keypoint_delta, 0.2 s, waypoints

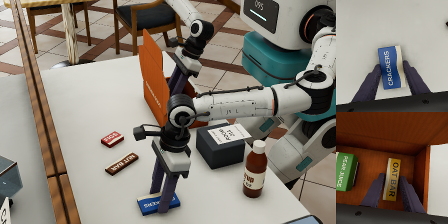R 9 747 1234, -40 91 -13, -32 0 95, 38. L -20 753 752, -19 98 -7, -34 0 94, 53. Base. Camera 770, 0 55 84, 100 0 0

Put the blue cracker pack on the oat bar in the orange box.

R499479500500500501500500501 L501482503501499495498499503 B500500500
